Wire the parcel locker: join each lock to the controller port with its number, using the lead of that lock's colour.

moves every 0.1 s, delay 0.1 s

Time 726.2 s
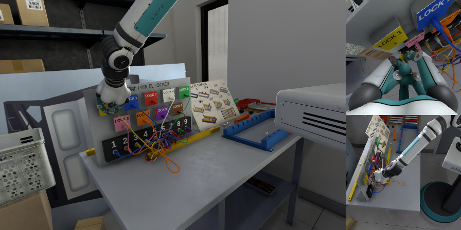C515 R439537406465574557552566446026t500516620i512500645m485479574r513485596l488501645e541433345

hold
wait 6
R498499503
R495500507
R494501509
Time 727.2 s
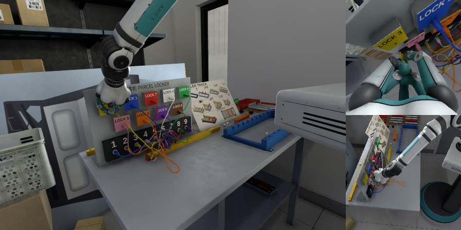C515 R438537407465574557552566446026t500517619i512500645m485479574r513485596l488501645e540434346

R494500509
R495499507499500500500
R498498504
R499497503500500500500
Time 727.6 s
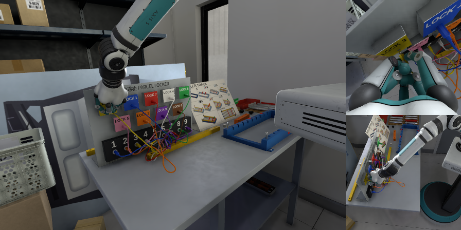C515 R435538411465575556552566445026t500516621i512500645m485479574r513485596l488501645e539436348

R499498503
hold
hold
R500498500
